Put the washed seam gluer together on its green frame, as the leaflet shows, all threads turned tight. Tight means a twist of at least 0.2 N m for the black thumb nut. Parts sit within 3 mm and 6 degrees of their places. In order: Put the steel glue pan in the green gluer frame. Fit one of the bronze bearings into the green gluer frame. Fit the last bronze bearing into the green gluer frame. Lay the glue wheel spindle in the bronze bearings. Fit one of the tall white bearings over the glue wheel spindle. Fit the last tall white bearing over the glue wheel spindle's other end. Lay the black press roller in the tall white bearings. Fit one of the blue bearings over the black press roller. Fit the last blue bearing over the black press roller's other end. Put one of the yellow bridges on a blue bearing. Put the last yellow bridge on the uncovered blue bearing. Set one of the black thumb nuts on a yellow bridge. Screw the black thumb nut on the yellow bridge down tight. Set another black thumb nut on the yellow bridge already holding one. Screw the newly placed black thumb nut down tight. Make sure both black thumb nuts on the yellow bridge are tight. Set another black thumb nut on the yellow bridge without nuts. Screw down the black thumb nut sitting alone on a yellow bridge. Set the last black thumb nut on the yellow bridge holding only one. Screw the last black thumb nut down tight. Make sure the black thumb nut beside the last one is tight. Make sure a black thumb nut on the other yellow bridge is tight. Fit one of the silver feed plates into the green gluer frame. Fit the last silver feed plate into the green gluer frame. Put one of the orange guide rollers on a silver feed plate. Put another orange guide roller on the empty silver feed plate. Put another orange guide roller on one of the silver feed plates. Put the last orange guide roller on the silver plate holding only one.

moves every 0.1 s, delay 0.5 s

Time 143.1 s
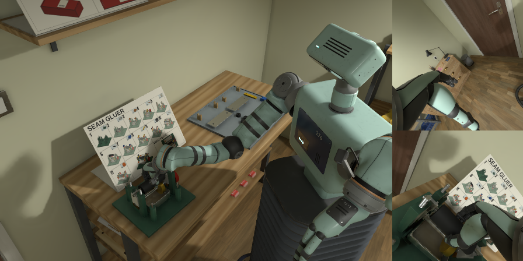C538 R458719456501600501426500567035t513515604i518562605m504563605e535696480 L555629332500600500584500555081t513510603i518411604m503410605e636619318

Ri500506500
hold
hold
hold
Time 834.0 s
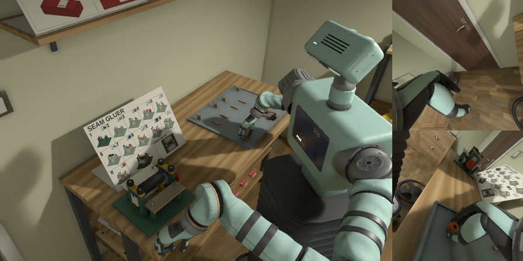C538 R561742552500600500411500455014t513526604i521553605m505552605e645686533 L485675357500600500597500523020t513484604i512438605m505464562e569646322

R500482499
R496473497500499500500e502489510
R489468494t502513496e499489515
R475473487500499500500i499492498m500494497e488497521
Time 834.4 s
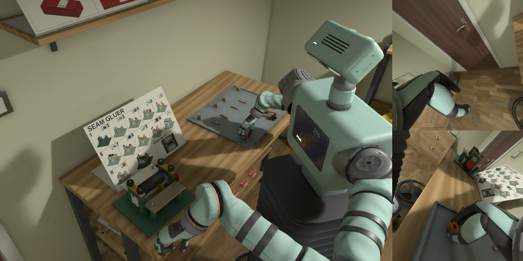C538 R561742552500600500411500455014t512525604i521553605m505551605e645686533 L485675357500600500597500523020t513484604i512438605m505464562e569646322

R462481479t502514496e476507525
R456486475499498500500e467513527
R454488475e460515527
R454488475500498501500e455515525
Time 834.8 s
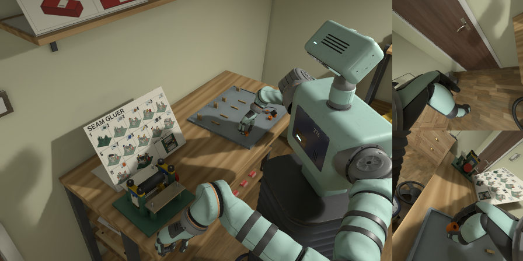C538 R559732551500600500411500454014t512526604i520553605m506551605e645682538 L485675357500600500597500523020t513484604i512438605m505464562e569646322

R455488475500498501500e451513522
R455488475e447512519
R455487475500498501500e444510516
R455488474e442508512
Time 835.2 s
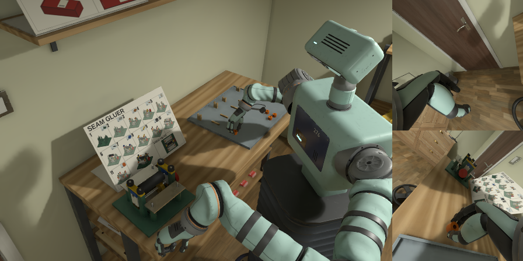C538 R540725540501600500412501452014t512526604i520553606m506551605e631686550 L485675357500600500597500523020t513484604i512438605m505464562e569646322

R455488474499498501500e441505507
R456487475e442503502
R456487474500498500500e442502497
R456489473e442502491
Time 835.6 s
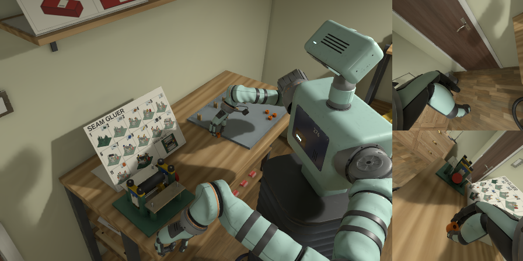C538 R519720529501600501414501449014t512526604i520553606m506551605e607691559 L485675357500600500597500523020t513484604i512438605m505464562e569646322

R456489472499498501500e446501487
R457490471499498501500e448500482
R458490470e450500477
R459491468500498501500e452499473
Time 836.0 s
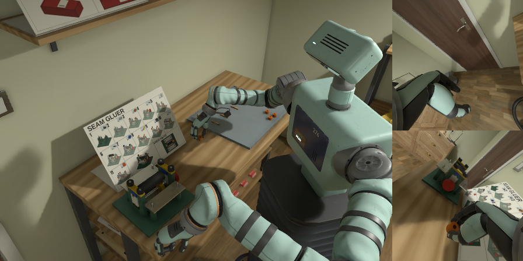C538 R501716519501600500415501448014t512526604i520553606m506551605e587692561 L485675357500600500597500523020t513484604i512438605m505464562e569646322

R460492466499497501500e455498469
R461493464e458498466
R462495463500498501500e461496463
R464496461500498501500e464495461
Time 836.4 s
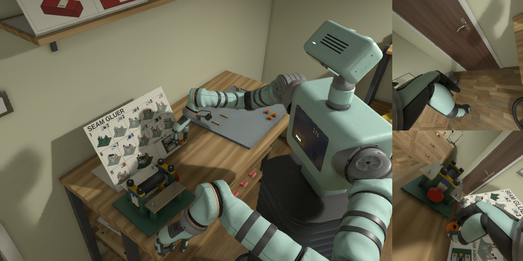C538 R479712505501600501416501446014t512526604i520553606m506551605e557692553 L485675357500600499597500523020t513484604i512438605m505464562e569646322

R466497458499498501500
R468499457499498501500
R469499457500498501500
R471500459500498501500
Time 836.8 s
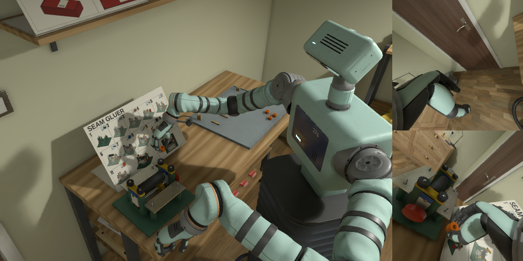C538 R461709490501600501418501443014t512526604i520553606m506551605e538690539 L485675357500600499597500523020t513484604i512438605m505464562e569646322

R474503462499498501500
R480507468499498500500
R485510475
R492511485500499501500
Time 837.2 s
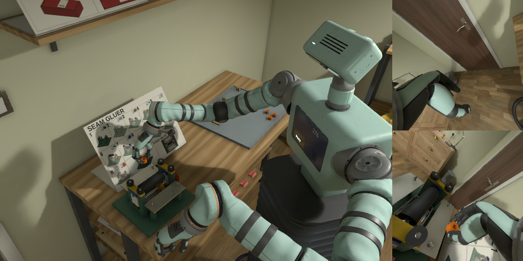C538 R445709472501600501419501441014t512526604i520553606m506551605e524685521 L485675357500600500597500523020t513484604i512438605m505464562e569646322

R498512493
hold
R502502500
hold
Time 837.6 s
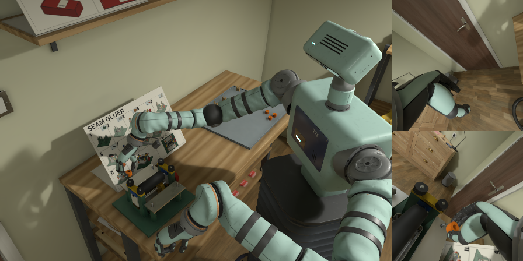C538 R435710459501600500421501439014t512526604i520553606m506551605e517679509 L485675357500600500597500523020t513484604i512438605m505464562e569646322

hold
hold
hold
R502498500
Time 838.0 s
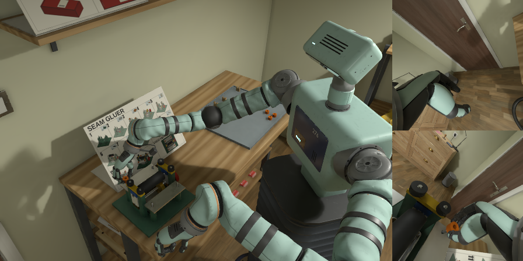C538 R434715456500600500421500439014t512526604i520553606m506551605e516678504 L485675357500600500597500523020t513484604i512438605m505464562e569646322

hold
R502498500
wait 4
Rt503514496i498491497m499495498
hold
hold
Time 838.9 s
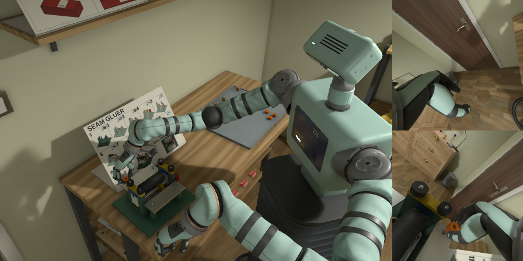C538 R434715456500600500421500439014t512526604i520553606m506551605e516678503 L485675357500600500597500523020t513484604i512438605m505464562e569646322

R502500501
R502502502499500500500
R502503502
R501503501
R501503501
R502503501
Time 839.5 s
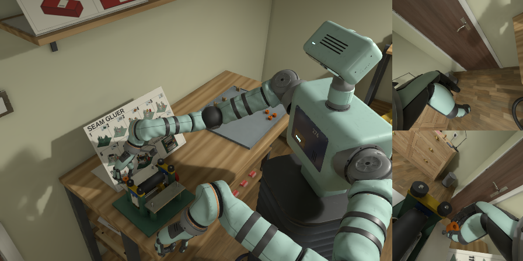C538 R434715456500600500421500439014t513526604i520553606m505551605e517678504 L485675357500600500597500523020t513484604i512438605m505464562e569646322

R502504501
R501504500
R501503500
R502503501
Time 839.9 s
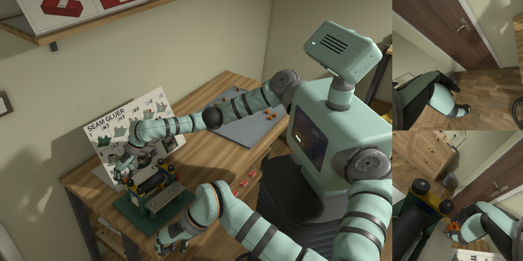C538 R434717456500600499421500439014t513526604i520553606m505551605e517679504 L485675357500600500597500523020t513484604i512438605m505464562e569646322

R502503501
R501503500
R501502500
Rt501514496
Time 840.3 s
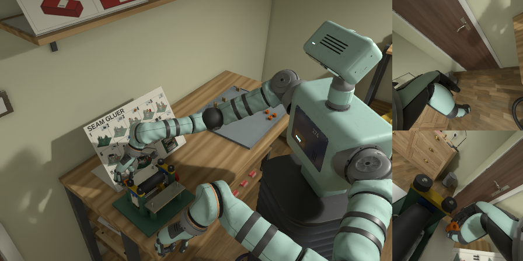C538 R434719456500600500421500439014t513526604i520553606m505551605e517679503 L485675357500600500597500523020t513484604i512438605m505464562e569646322

hold
hold
Rt501507498i499496498m500498499
Rt501500500i500501500m500499500
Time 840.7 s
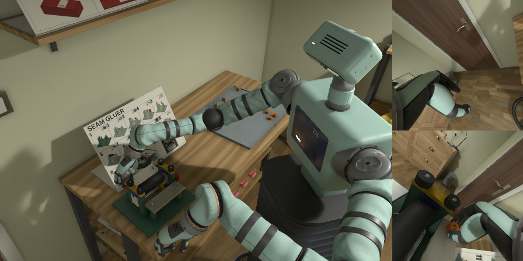C538 R434721456500600499421500439014t513525605i520553606m505551605e517680503 L485675357500600500597500523020t513484604i512438605m505464562e569646322

Rt500499500m500501500
Rt500499500i500501500m500502500
Rt500498500i500502500m500503500
Rt500497500i500503500m500503500
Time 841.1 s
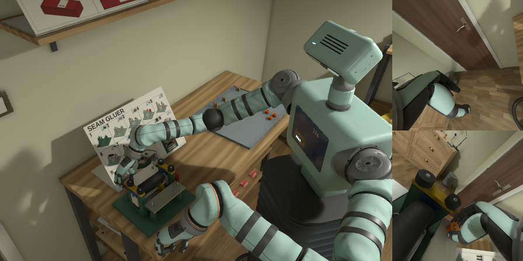C538 R434721456500600499421500439014t513525605i520553605m505551605e517680503 L485675357500600500597500523020t513484604i512438605m505464562e569646322

Rt500494500i500507500m500507500
Ri500505500
Rt500497500
hold
hold
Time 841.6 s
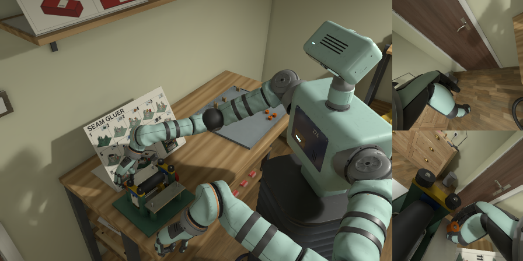C538 R434722456500600500421500439020t513522605i520556606m505554605e517680503 L485675357500600500597500523020t513484604i512438605m505464562e569646322

hold
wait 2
R502490501
R503481502t500498500i500502500m500502500
R506473506500501500500
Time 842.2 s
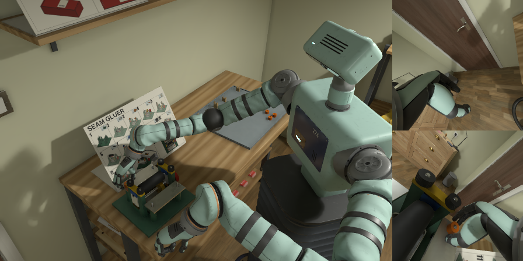C538 R434721456500600500421500439030t512518605i520561606m505560605e517680503 L485675357500600500597500523020t513484604i512438605m505464562e569646322

R511468514500502500500m500502500
R522475526500504500500
R531486537500505499500
R534494542499506499500
R535498544500506500500
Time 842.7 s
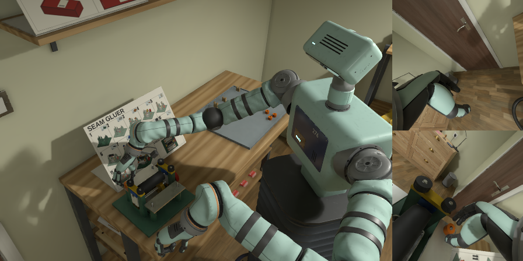C538 R435715457500600500421500439032t512517605i520562606m505562605e517680505 L485675357500600500597500523020t513484604i512438605m505464562e569646322

R535499544500506499500
R535500543500507499500
R536501542500507499500e533509535
R537501541500506499500e535507533
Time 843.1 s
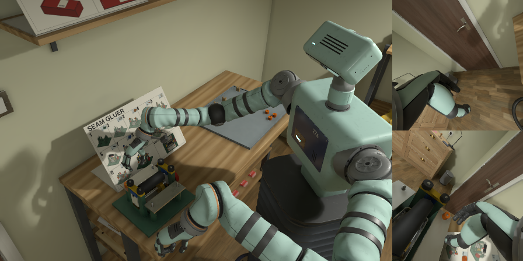C538 R446708471500600499416499445034t512516605i520563606m505563605e525686522 L485675357500600500597500523020t513484604i512438605m505464562e569646322

R538501541500506499500e538503533
R538502541500506499500e540501531
R539503540501507499500e543500528
R540504539501507499500e546499525
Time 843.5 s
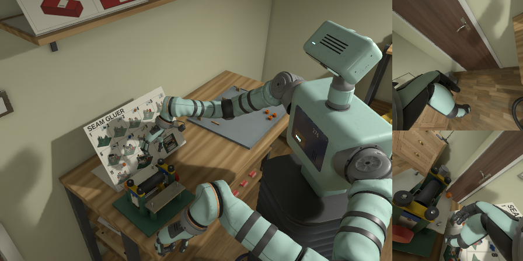C538 R462708490499600499411499454034t512516605i520563606m505563605e539691539 L485675357500600500597500523020t513484604i512438605m505464562e569646322

R540505538500506499500e549498522
R541505537500506499500e551498518
R541506536500507499500e553498513
R542507536501507500500e554498507
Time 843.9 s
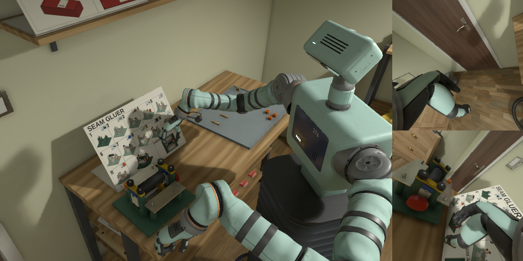C538 R478709508500600499407499463034t512516605i520563606m505563605e558692553 L485675357500600500597500523020t513484604i512438605m505464562e569646322

R542507536501507500500e556498502
R543507535500507499500e555497497
R543507535500506499500e554496492
R543508535501506499500
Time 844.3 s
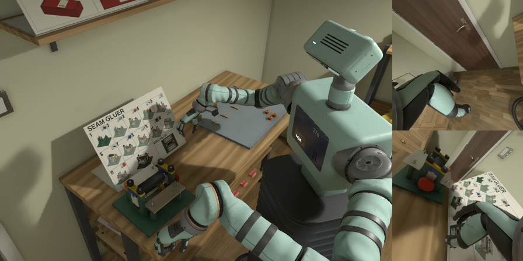C538 R494711522500600499404500471034t512516605i520563606m505563605e575692560 L485675357500600500597500523020t513484604i512438605m505464562e569646322

R543508535501507500500
R543507534500507500500e548493481
R543507534500507499500e543493479
R543508534501507499500
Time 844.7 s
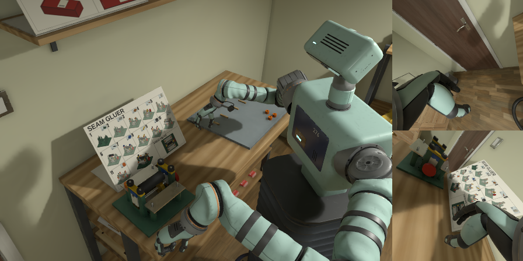C538 R512714538500600499402500481034t512516605i520563606m505563605e600691561 L485675357500600500597500523020t513484604i512438605m505464562e569646322

R543508534501506500500
R542507534501506500500
R542506534500507499500e524493480
R542507534500507499500e520494481
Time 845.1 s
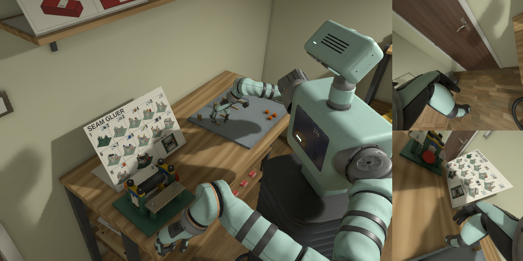C538 R530718553500600499400499491034t512516605i520563606m505563605e623688554 L485675357500600500597500523020t513484604i512438605m505464562e569646322

R542507534501506500500e514500481
R542507534501506500500e509505481
R542507532500507499500e506503486
R542507533500507499500
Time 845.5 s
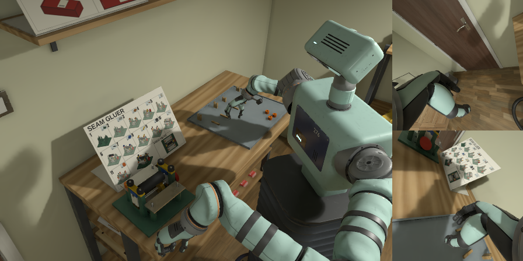C538 R552722570500600499400500502034t512516605i520563606m505563605e641683543 L485675357500600500597500523020t513484604i512438605m505464562e569646322

R542508534501506500500
R541507533501506500500
R539506531500506499500
R536506529500506499500e498499505
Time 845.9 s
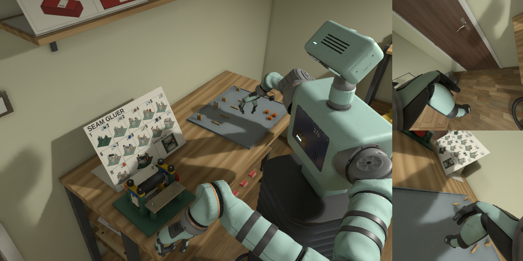C538 R570726585500600500401500512034t512516605i520563606m505563605e646683535 L485675357500600500597500523020t513484604i512438605m505464562e569646322

R529507524501505499500
R522508518501504499500
R512510511
R504511504
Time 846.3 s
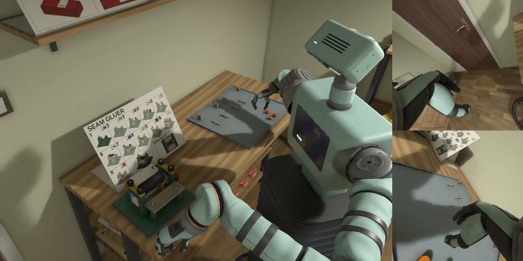C538 R586729598499600500402499520034t512516605i520563606m505563605e647682535 L485675357500600500597500523020t513484604i512438605m505464562e569646322

R501506500500500500500
hold
hold
hold
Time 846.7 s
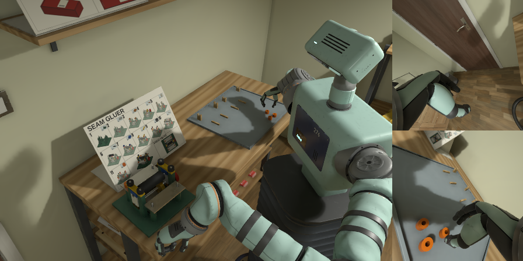C538 R599734609500600500404500526034t512516605i520563606m505563605e645682537 L485675357500600500597500523020t513484604i512438605m505464562e569646322

R500499500
R499501500
R496504500
R496508500
R498511500
R499511500
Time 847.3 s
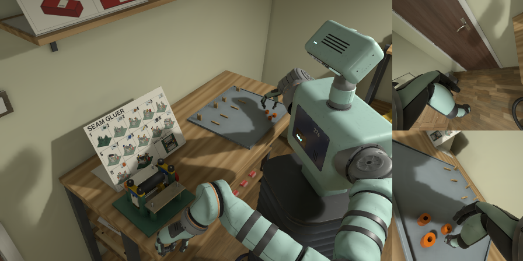C538 R599736609500600500404500526034t512516605i520563606m505563605e645683537 L485675357500600500597500523020t513484604i512438605m505464562e569646322

R500508500
R500505500
hold
hold
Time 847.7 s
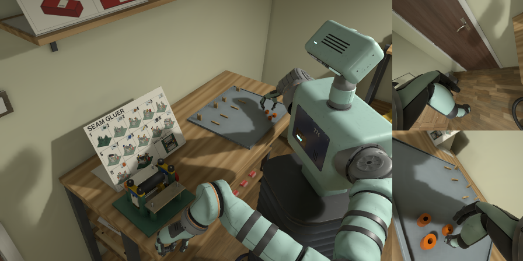C538 R598739609500600500404500526034t512516605i520563606m505563605e643685537 L485675357500600500597500523020t513484604i512438605m505464562e569646322

Rt500504500i500496500m500497500
Rt500506500i500494500m500495500
Rt500506500i500494500m500495500
Rt500505500i500494500m500495500
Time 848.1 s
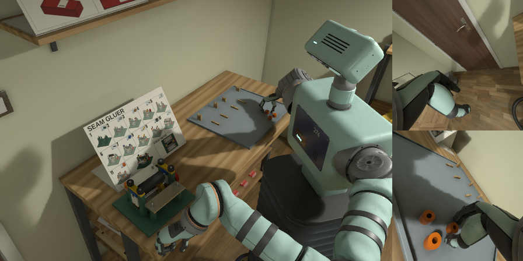C538 R597743609500600500404500526034t512516605i520563606m505563605e642687537 L485675357500600500597500523020t513484604i512438605m505464562e569646322

Rt500505500i500494500m500495500
Rt500504500i500494500m500495500
Rt500501500i500497500m500495500
Ri500499499m500495500
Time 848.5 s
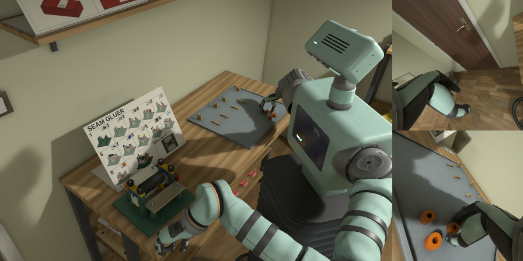C538 R597742609500600500404500526024t512521605i520557606m505558605e642687537 L485675357500600500597500523020t513484604i512438605m505464562e569646322

Rt501500499m500495500
Rt501508498i499495499m500499499
Rt501513497i499493499m500498498
Rt501512497
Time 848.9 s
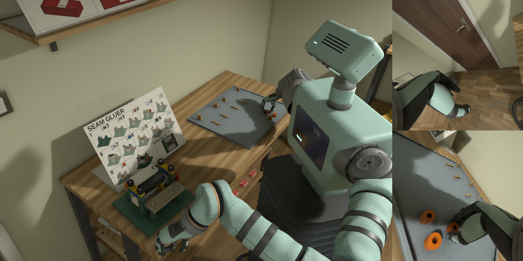C538 R597742609500600500404500526017t512523605i521553606m505553605e642687537 L485675357500600500597500523020t513484604i512438605m505464562e569646322

Rt501511497i499493498m500496498
Rt501511497
hold
hold
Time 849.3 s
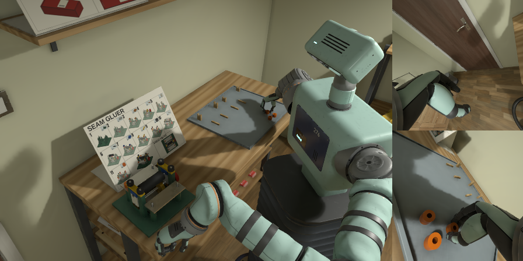C538 R597742609500600500404500526015t512524605i520552606m505551605e642687537 L485675357500600500597500523020t513484604i512438605m505464562e569646322

Rt502511497
Rt502512497i498493498
hold
Rm500495498
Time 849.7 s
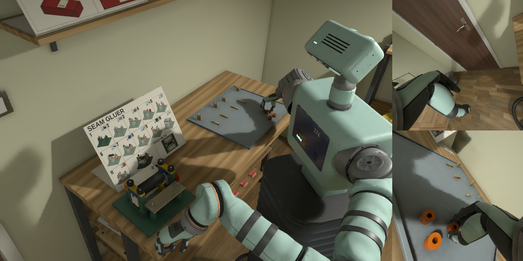C538 R597742609500600500404500526014t512525604i521552606m505552605e642687537 L485675357500600500597500523020t513484604i512438605m505464562e569646322

Ri498492498
Rt502513496i498492497
Ri498491497
R500498499
R500491499t502514496m499494498
R499482499
R496473497
R491468492500498500500
R479473482500496500500e505498495
R467480472500494500500e498510491
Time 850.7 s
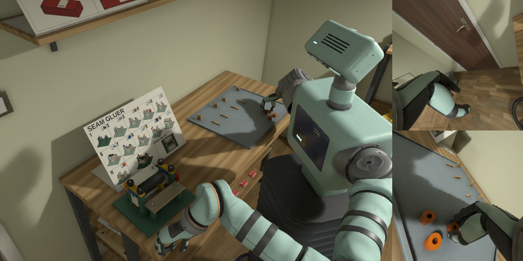C538 R597741609500600500404500527014t512525604i520552606m505551605e643686537 L485675357500600500597500523020t513484604i512438605m505464562e569646322

R461485468500493500500e498508494
R460487467499493501500e499503498
R460488467499493501500e497502502
R460488467499493500500e495502505
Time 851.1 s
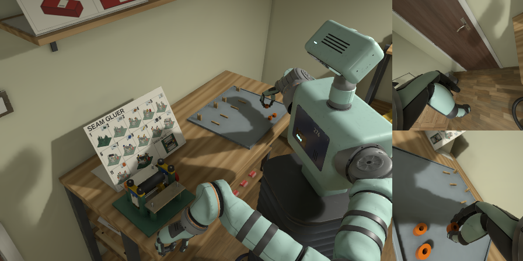C538 R592729605500600500403500524013t512525604i520552606m505551605e646682536 L485675357500600500597500523020t513484604i512438605m505464562e569646322

R460489467499493500500
R460489467499492501500
R459488466500492501500
R459488466500493501500e483505517
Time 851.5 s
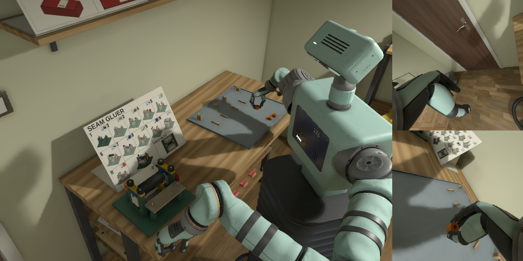C538 R574724590500600501401500513013t512525604i520552606m505551605e645684535 L485675357500600500597500523020t513484604i512438605m505464562e569646322

R460488467499493501500e479507519
R460487467499493501500e475505522
R460487467500493500500e471504524
R460487467500493500500e468498528
